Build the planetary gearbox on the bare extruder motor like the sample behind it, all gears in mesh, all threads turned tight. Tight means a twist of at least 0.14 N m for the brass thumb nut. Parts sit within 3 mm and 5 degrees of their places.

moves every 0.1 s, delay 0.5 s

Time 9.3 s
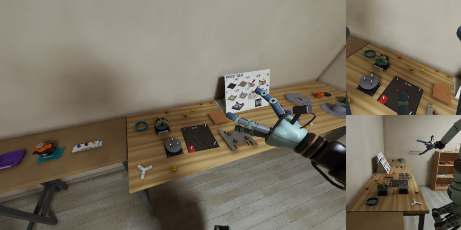C543 R555567328440507580577532555142t500418647i571541647m429541647e540510234

hold
B503499503
B511495511
B522489521
B533484531
B542481539
B550478546
B555476551
B558475554
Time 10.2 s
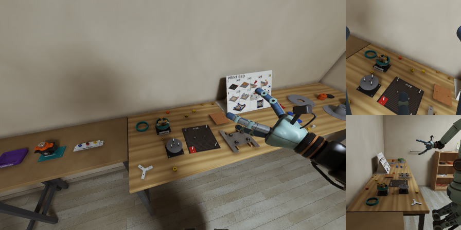C542 R555567329440507580577531556142t500418647i571541647m429541647e541510235

B559474556
B558475555
B553477551
B548479545
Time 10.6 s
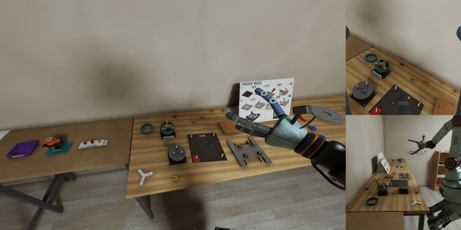C543 R557568325440507580577532555142t500418647i571541647m429541647e541511229

B541482539
B531486530
B521490521
B510495510
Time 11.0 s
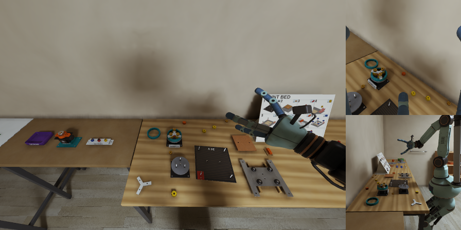C543 R551566331439507579576532556142t500418647i571541647m429541647e536508234

hold
hold
hold
hold
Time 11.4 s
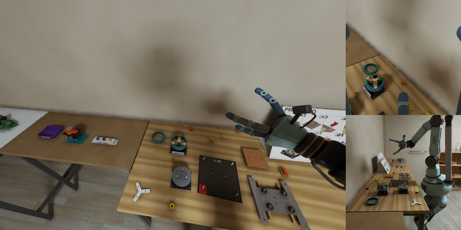C543 R555568326440507580577532555142t500418647i571541647m429541647e539510230

hold
hold
R498501501500498498500t500502500i498499500m502499500
R497504504499496496500t500512500i490494500m510494500
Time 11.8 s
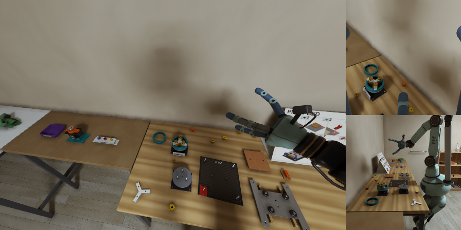C543 R561564326440507579577532556142t500418647i571541647m429541647e546507232

R495507507499493494500i490494500m510494500
R493509509499490492500t500510499i491495499m509495499
R492512511498487489500t500507499i491495499m509495499
R491515512498484487500t500506500i490495500m510495500
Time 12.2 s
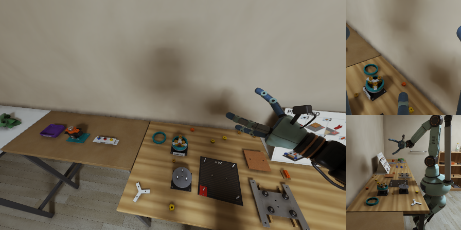C543 R561564326440507579577531556142t500418647i571541647m429541647e546507232

R489519514499481485500t500506500i489494500m511494500
R489523515500479483500t500506500i489494500m511494500
R491525515501478481500t500507500i490494500m510494500
R492526515502478481500t500508500i490494500m510494500
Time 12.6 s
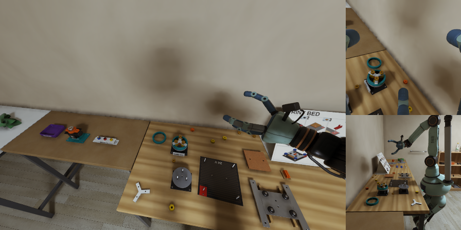C543 R558568329431515571572524565121t500431646i559534647m441534647e550507235

R493527515503478482500t500508500i490494500m510494500
R494527516503478483500t500509500i490494500m510494500
R496527517504478483500t500509500i490494500m510494500
R496528518504479484500t500511500i490494500m510494500
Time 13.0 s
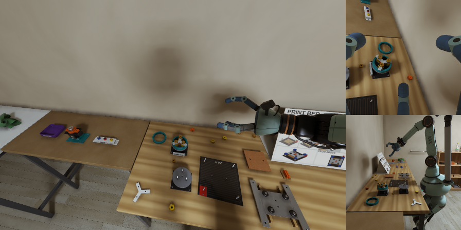C543 R553577334419534548554509584096t500439646i546527647m454527647e559508245

R497528518505479484500t500512500i494497500m506497500
R497528519506479484500t500512500i496497500m504497500
R497528520506479484500t500512500i497498500m503498500
R497528522506478485500t500503500i495497499m505497499
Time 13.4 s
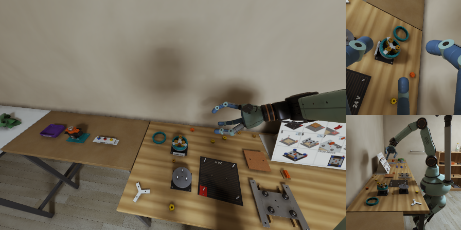C543 R550590340419554522523494597072t500449646i535520647m465520647e565512258

R497527524507478485500t500511496i482490493m518490493
R497527525507479486500t500504499i496498499m504498499
R496526525507480486500t500514496i486492494m514492494
R495526526508480486500t500498502i509505503m491505503
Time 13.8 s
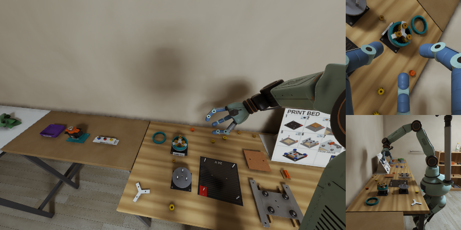C543 R548603348430571503488484598051t500464647i527516647m473516647e568518271

R493526527508479486500t500497502
R492525528508479487500i511506504
R491524529508480487500m495503502
R490525529508481487500
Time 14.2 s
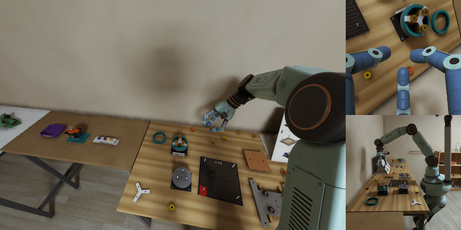C543 R548615358448585490453481586029t500473645i517510644m483510644e566526284

R488524528508481488500
R488523527508482489500
R488522524507484491500
R489519520506487492500
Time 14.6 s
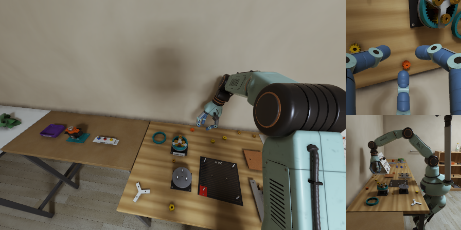C543 R545626370470595488425485564040t500472646i524514646m476514646e561536295

R490517515505490494500
R493515511504493495500
R495513508503496497500
R497511505502497498500
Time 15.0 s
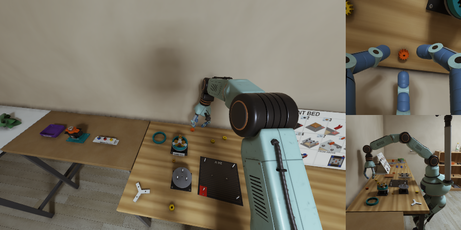C543 R541637382490599493408493539042t500471646i525514646m475515647e554546304

R499507502
R499504501
hold
R500501500
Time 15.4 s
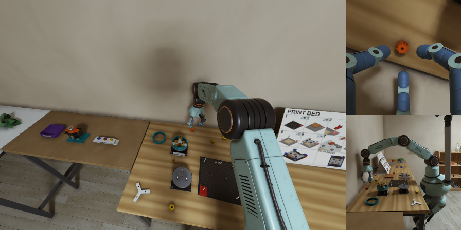C543 R537644389499600499403499525042t500471646i525514646m475515647e549553308

hold
hold
R500503502500494500500
R500507504500489500500
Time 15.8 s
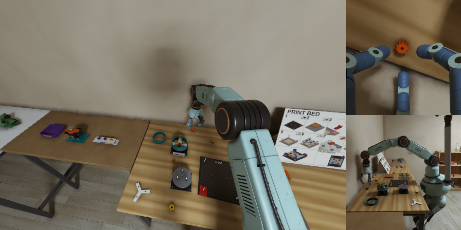C543 R536647390500600500403500523042t500471646i525514646m475515647e548555309

R500510504500489500500
R500511503500491500500
R500512502500495500500
R500513501
R500513500
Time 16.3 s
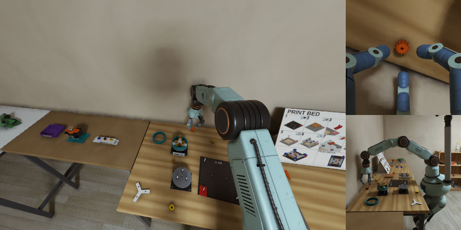C543 R536647390500600500402500520042t500471646i525514646m475515647e548556309

R500513499
R500512500
R500509500
R500507500
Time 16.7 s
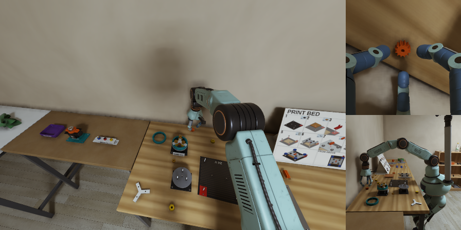C543 R536652391500600500400500507042t500471646i525514646m475515647e548559311

R500505500
hold
hold
hold
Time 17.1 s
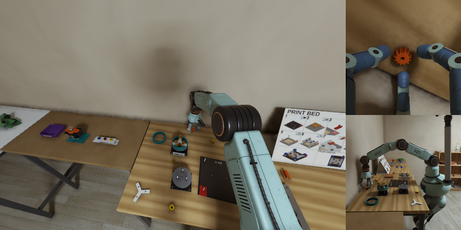C543 R536658391500600500400500507042t500471646i525514646m475515647e548562312

Rt500505500i496498500m505497500
hold
Ri496498500m505497500
Rt500505500i496498500m505497500
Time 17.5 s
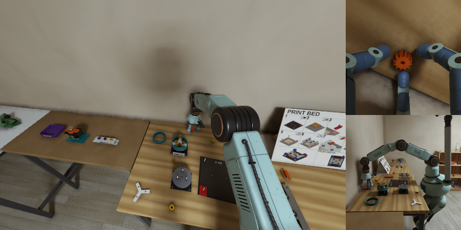C543 R536660391500600500400500507042t500471646i525514646m475515647e548563313

Ri496498500m505497500
Rt500504500i496498500m505497500
Rt500505500i496498500m505497500
Ri496498500m505497500
Rt500501500i499499500m502499499
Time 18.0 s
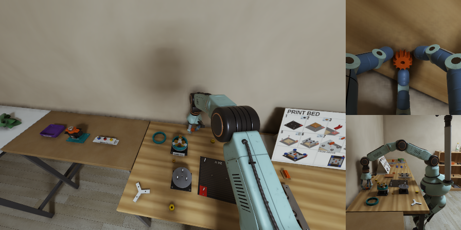C543 R536660391500600500400500507032t500476646i521512646m479512647e548563313

Rt500505497i493496496m508495495
Rt500510495i487492493m514491492
Rt500513494i484491491m517489490
Rm517490490
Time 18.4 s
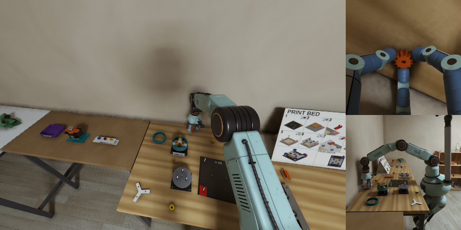C543 R536660391500600500400500507023t500481647i518510647m484510648e548563313

Rt500512494
Ri485493492
hold
hold
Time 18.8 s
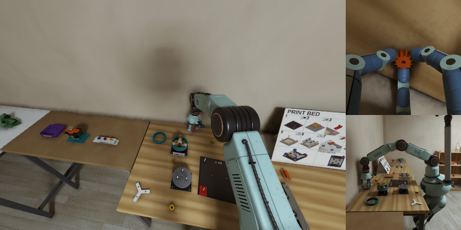C543 R536660391500600500400500507020t500481646i516509646m485509647e548563313

R500494500
R500488499
R499480494
R497474488
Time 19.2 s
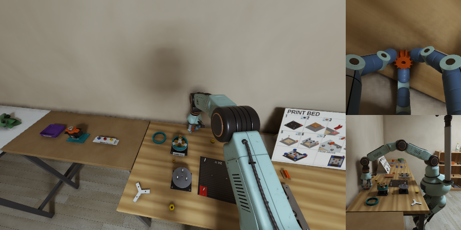C543 R536660391500600500400500507020t500482646i516509646m485509647e548563313

R493471477500499500500
R490471466
R488472458500499500500
R488476454499498500500
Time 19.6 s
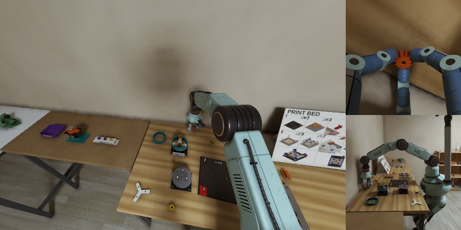C543 R536657391500600500400500507020t500482646i516509646m485509647e548561312

R487480452499498500500
R487483452499498500500
R486485450499497500500
R486488449499497500500
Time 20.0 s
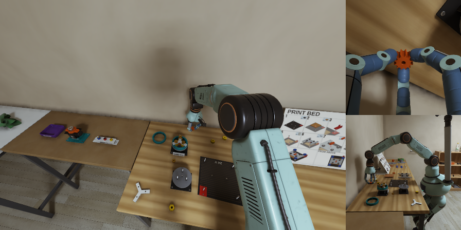C543 R533644379500600501400500506020t500482646i516509646m485509647e548547304

R486490449499496500500m516489490
R486491448499496500500
R486493448499495500500
R486496449499495500500
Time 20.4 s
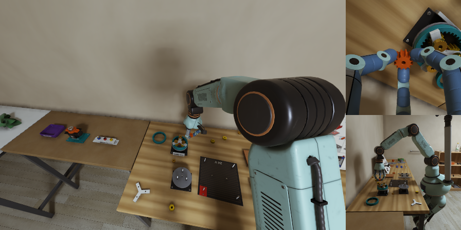C543 R528636358500600501400500503020t500482646i516509646m485509647e547530288

R487499453499495500500
R488502459499495500500
R490504466499496500500
R492506473499497501500
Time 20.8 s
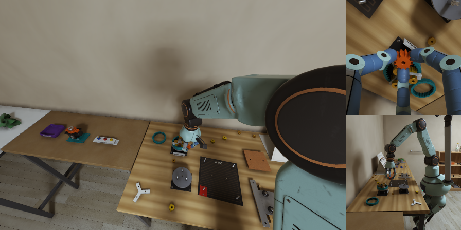C543 R522632336500600501400500497020t500482646i516509646m485508647e548518272

R495508482499498501500
R497509489499499500500
R498507495
R499505498
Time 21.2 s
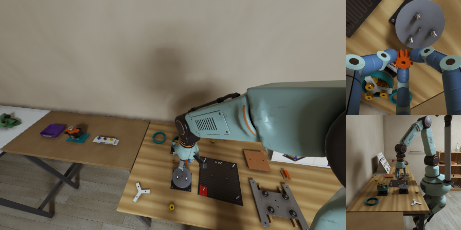C543 R517632316500600501401501490020t500482646i516509646m485508647e549512260

hold
hold
hold
hold
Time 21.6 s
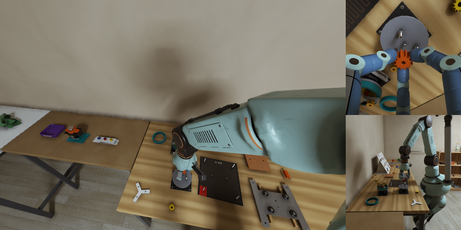C543 R515635309500600500401500487020t500482646i516509646m485508647e550511257

Ri485494493
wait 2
R500505500
R500511500
R499512501500499500500
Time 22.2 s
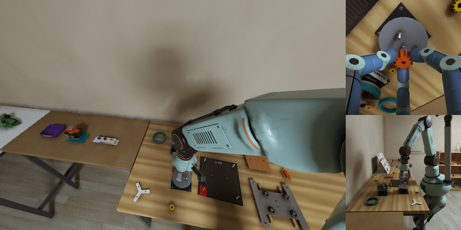C543 R515636308500600500401500487020t500482646i516509646m485508647e549512258

R500510501
R500510500
R500510500
R500508500
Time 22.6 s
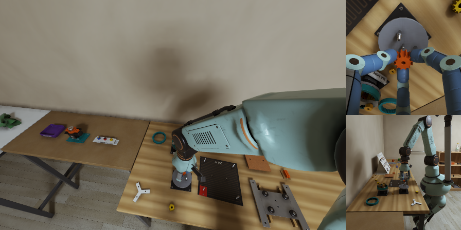C543 R515637308500600500401500487020t500482646i515509646m485508647e549512258

R500506500
R500506500
R500507500
R500507500
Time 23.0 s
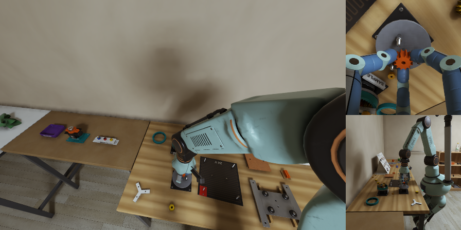C543 R515642308500600500401500486020t500482646i515509646m485508647e547513262

R500506500
R500504500
R500502500i486493493m517490490
R500501500
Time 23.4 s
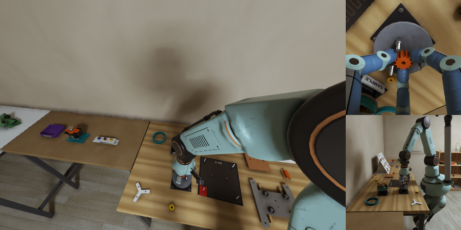C543 R515645309500600500401500486020t500482646i515510646m484508647e546514264

hold
hold
Rt500506498i493496497m509495496
Rt500501500i499500500m501500500
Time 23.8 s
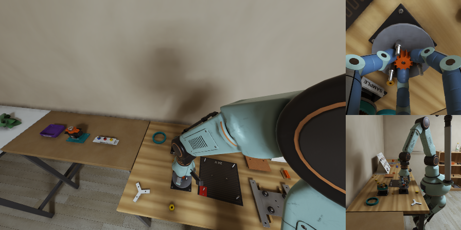C543 R515647309500600500401500486020t500482646i515510646m484508647e545515266

Rt500498500i502501500m498501500
Rt500496500i503502500m497502500
Rt500496500i503502500m497502500
Rt500497500m497501500
Ri502501500m496502500
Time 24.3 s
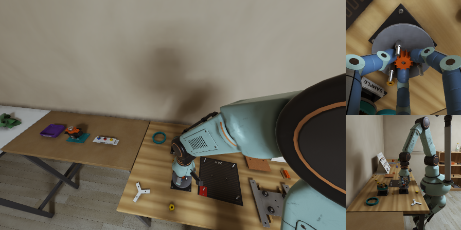C543 R515647309500600500401500486020t500482646i516509646m485509647e545515266

Rt500499500i502501500
Rt500499500m498501500
Rt500499500
Rt500499500
